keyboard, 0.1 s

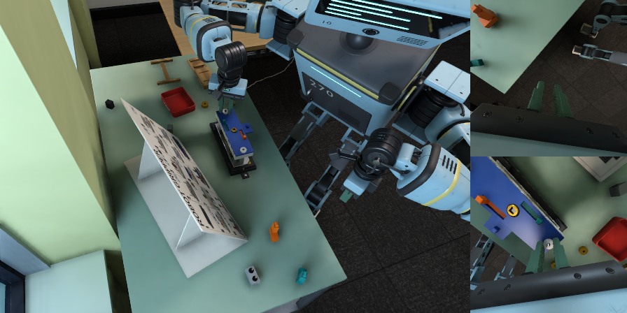R 39 776 744, 0 100 -1, -99 0 17, 18. L 374 745 426, 0 100 0, 64 0 77, 19. Base. Camera 874, 7 81 58, 100 -9 0

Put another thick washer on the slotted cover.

R> z12
